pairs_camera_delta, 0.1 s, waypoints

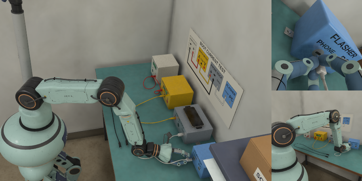R 260 334 1280, 97 23 6, -4 39 -92, 1, tips 0 -4 144, 8 6 147, -12 0 146. Base. Camera 1119, 2 -76 -65

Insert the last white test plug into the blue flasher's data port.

position x=-1 y=-1 z=-1 rotation rx=-2.3 ry=-3.3 rz=-3.8 grip=-1 thumb thumb_x=+0 thumb_y=+5 thumb_z=-3 index index_x=-12 index_y=-9 index_z=-8 middle middle_x=+16 middle_y=-2 middle_z=-7 | base forward=+0 left=+0 turn_left=+0.0
